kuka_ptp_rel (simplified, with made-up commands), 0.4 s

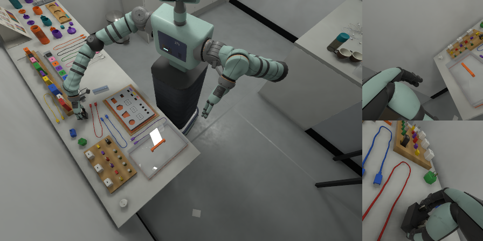R joints 64 50 -76 47 129 -42 -33, 630 -324 35, 0 0 -100, 82 58 0, 34, tips 13 15 104, 20 62 105, 6 61 105. L joints -19 100 60 123 129 -102 69, 352 370 426, 0 0 -100, -100 0 0, 81, tips 13 10 103, 18 -89 104, 3 -90 105. Torso joints 285. Base. Camera 737 434 1019, -40 -20 -90, -55 84 6

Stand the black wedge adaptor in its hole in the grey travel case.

R: PTP_REL {A1 -0.07, A2 0.21, A3 5.71, A4 4.13, A5 8.70, A6 -17.85, A7 -17.40}
R: GRIP(19.6)
R: SET_thumb({thumb_x 0.0, thumb_y 3.2, thumb_z -1.1})
R: SET_index({index_x -0.1, index_y -2.2, index_z -0.1})
R: SET_middle({middle_x -0.7, middle_y -2.3, middle_z -0.2})
L: PTP_REL {A1 -0.02, A2 0.06, A3 -0.09, A4 -0.05, A5 -0.07, A6 0.12, A7 -0.07}
